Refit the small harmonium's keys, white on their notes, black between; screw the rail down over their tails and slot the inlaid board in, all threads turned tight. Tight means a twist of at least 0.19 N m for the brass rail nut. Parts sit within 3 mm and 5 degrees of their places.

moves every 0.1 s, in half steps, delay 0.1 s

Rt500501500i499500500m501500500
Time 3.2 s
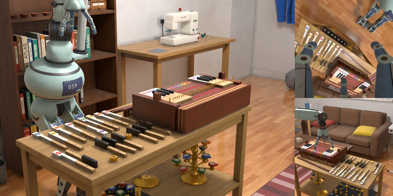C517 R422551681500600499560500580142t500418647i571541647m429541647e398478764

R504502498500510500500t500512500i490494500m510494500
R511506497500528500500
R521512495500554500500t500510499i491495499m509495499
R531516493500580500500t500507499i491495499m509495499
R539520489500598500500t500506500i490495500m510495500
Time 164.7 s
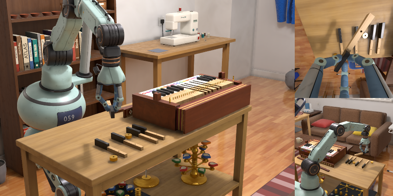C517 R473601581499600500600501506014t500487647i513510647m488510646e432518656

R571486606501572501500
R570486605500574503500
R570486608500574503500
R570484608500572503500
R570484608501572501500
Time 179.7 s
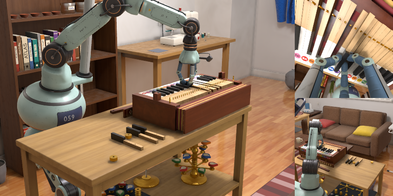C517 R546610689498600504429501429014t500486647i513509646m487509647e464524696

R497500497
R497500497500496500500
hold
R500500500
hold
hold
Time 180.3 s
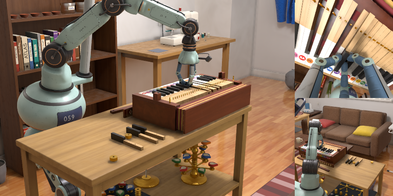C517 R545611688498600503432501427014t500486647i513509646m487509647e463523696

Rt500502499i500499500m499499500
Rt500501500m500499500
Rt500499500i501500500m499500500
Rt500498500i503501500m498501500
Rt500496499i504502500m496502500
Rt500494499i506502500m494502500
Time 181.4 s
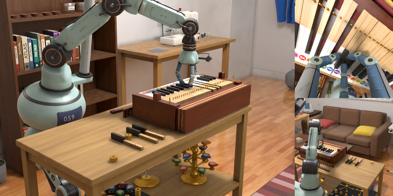C517 R545610688498600503432501427028t500478647i519511647m482511647e463523696

hold
R501500501i499500500
Ri499499500
hold
R500496500t500498500i501500500m498500500
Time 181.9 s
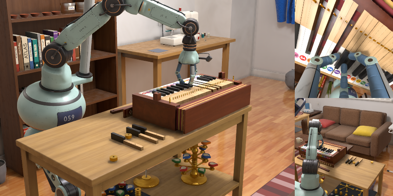C517 R545610688498600503432501427027t500479647i519511647m482511647e464523696

R499478499
R494458492m499500500
R474450460
R449456428
R432472405
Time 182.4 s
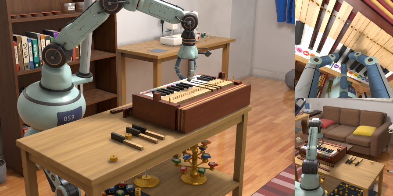C517 R543603685498600503432501427029t500477647i520511647m481511647e460519695

R425490395499500499500
R424498392
R424500392
R423500391
R423500391497500500500
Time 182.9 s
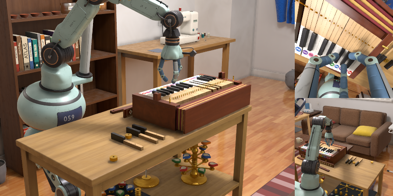C517 R523600657500600502432502427029t500477647i520511647m481511647e446510686

R423502391
R424506392
R426516394
R426530397497498500500
R432552405
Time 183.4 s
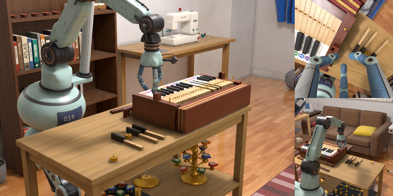C517 R499602625500600501432501427029t500477647i520511647m481511647e436508674

R439572416497500500500
R455594436
R472604459
R486588480
R495562493
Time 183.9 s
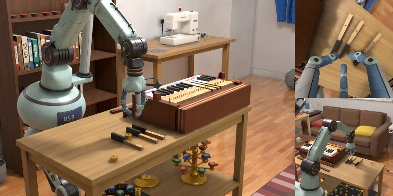C517 R487622608500600500432501427029t500477647i520511647m481511647e438516664

R500532500
hold
hold
hold
hold
R500512500
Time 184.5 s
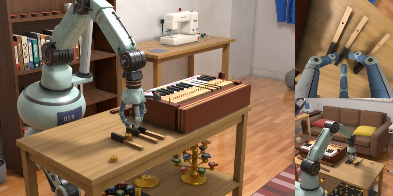C517 R486631607500600500432500427029t500477647i520511647m481511647e440519662

R500522500500502500500
R500528500
R499526501
R499516501
hold
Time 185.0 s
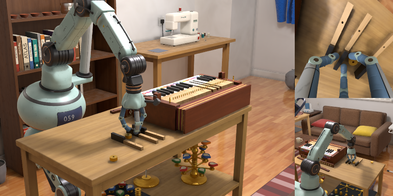C517 R486636607500600500431500427029t500477647i520511647m481511647e441521660

hold
Rt500509500i493497500m506497500
Rt500511500
hold
Rt500508499i497497499m504497499
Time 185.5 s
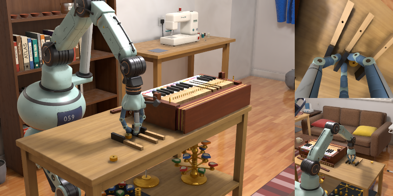C517 R486637607500600500431500427019t500484648i515510647m485510647e441522660

Rt500511497i496495499m505495498
Rt500513496i495493498m506493497
Rt500514494i494491497m507490496
Rt500515491i493488495m508488495
Rt500516489i493487494m508486494
hold
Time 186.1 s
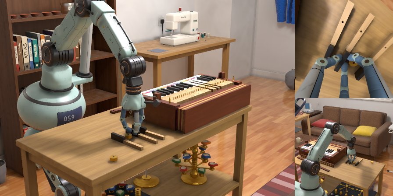C517 R486637607500600500431500427015t500486648i514509647m487510647e441522660

hold
hold
R500482500
R501460501
R504428504
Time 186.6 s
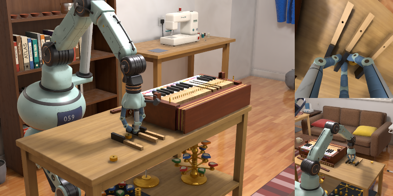C517 R486634607500600500431500427015t500486647i513509647m487509647e441521660

R509402511
R519390527
R532390545501500501500
R548404564
R560424580503500503500
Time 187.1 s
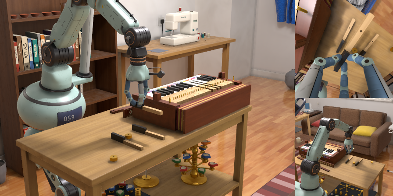C517 R492607615500600500431500427015t500486647i513509647m487509647e436511670

R568448592
R572464596
R575478602503500503500
R575490605
R575500602
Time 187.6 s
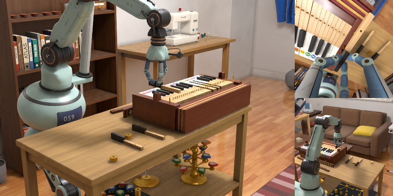C517 R511596641498600502431500427015t500486647i513509647m487509647e440508680

R575504602503500500500
R575506605504500501500
R577506606
R577506603501500501500
R575506602503500503500
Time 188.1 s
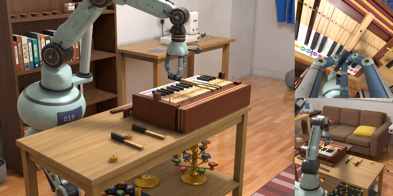C517 R532597669496600503431500427015t500486647i513509647m487509647e452513688

R574508601
R568512592503500500500
R546520565
R526524537
R511516515
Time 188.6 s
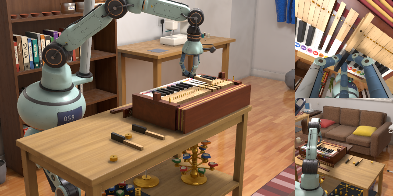C517 R550601692495600505431500427015t500486647i513509647m487509647e467527698

hold
R500500500
hold
hold
R500506500499502504500
R501510501496504507500
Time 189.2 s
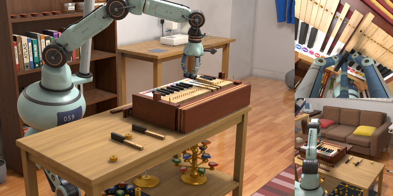C517 R550602693495600505431500427015t500486647i513509647m487509647e467527698

R503514503
R501514501
R500512500
R500510500
R499510501500502500500
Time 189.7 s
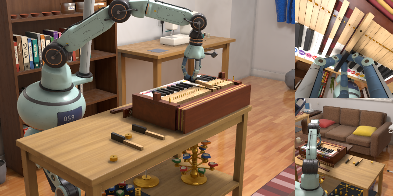C517 R550605693492600504430497429015t500486647i513509647m487509647e470530699

R499508501
R500508500500498500500
R500510500499496499500
R499516501496498496500
R497518503494502492500
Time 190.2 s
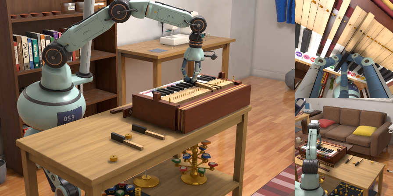C517 R550608693493600503431497428015t500486647i513509647m487509647e470530699

R497512500495500493500
R497504497497494497500
hold
hold
Rt500502500i500499500m500499500
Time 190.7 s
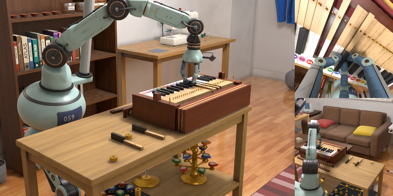C517 R550611693496600499432497427015t500486647i513509647m487509647e468527699

Rt500501500
Rt500499500i501500500m499500500
Rt500498499i503501500m497501500
Rt500496499i504502500m496502500
Rt500495498i505502499m495502499
